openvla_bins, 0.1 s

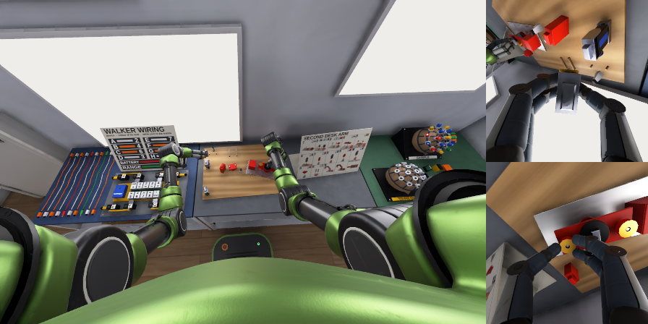R 202 27 1008, 0 48 88, -90 -38 20, 16, tips 0 -17 145, 12 16 146, -12 15 146. L -240 -46 972, 71 4 71, -70 -12 71, 13, tips 0 15 145, 12 -15 146, -12 -15 146. Base. Camera 1703, 0 -49 -87

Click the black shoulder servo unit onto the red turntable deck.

129 128 128 126 136 142 2 128 128 128 128 128 128 128 128 128 128 128 128 128 128 128 1 128 128 128 128 128 128 128 128 128 128 128 128
